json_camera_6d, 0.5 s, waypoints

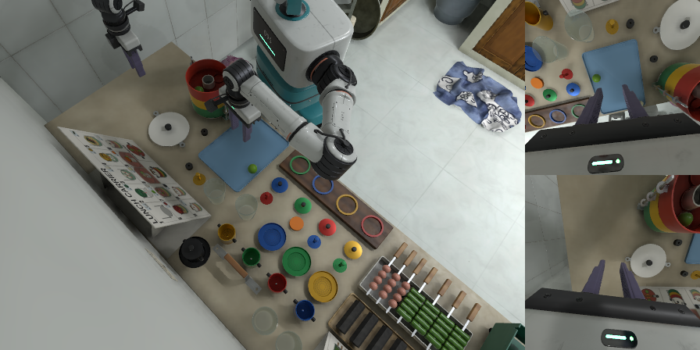R -428 -365 1097, -4 41 91, 64 71 -29, 36. L -69 -137 1011, -4 40 92, -65 -71 28, 47. Base. Camera 1045, 4 -41 -91
{"right": {"position": [-0.428, -0.365, 1.097], "rotation": [0.765, -0.575, 0.289, 0.643, 0.708, -0.292], "gripper": 0.036}, "left": {"position": [-0.069, -0.137, 1.011], "rotation": [-0.759, 0.583, -0.290, -0.650, -0.707, 0.280], "gripper": 0.047}, "base": [0.000, 0.000, 0.000]}

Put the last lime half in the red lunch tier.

{"right": {"position": [-0.428, -0.365, 1.097], "rotation": [0.765, -0.575, 0.290, 0.643, 0.708, -0.292], "gripper": 0.036}, "left": {"position": [-0.034, -0.053, 1.077], "rotation": [-0.747, 0.594, -0.299, -0.664, -0.693, 0.282], "gripper": 0.047}, "base": [0.000, 0.000, 0.000]}
